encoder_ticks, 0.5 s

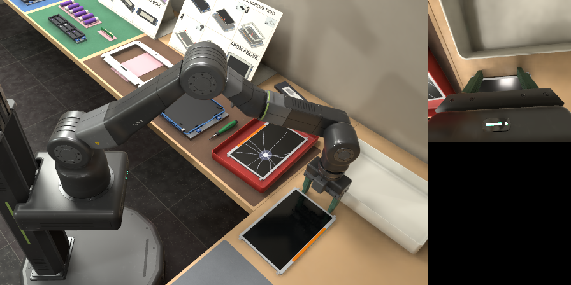R joints 6 59 44 0 77 -47, 735 -132 13, 0 0 -100, 66 -75 0, 77. Torso joints 348. Base. Camera 370 -765 900, 7 69 -72, 100 -4 5
2113,2723,2551,2051,2919,1513,77,348,0,0,2048

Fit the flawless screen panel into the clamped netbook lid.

2137,2691,2615,2051,2886,1490,77,348,0,0,2048
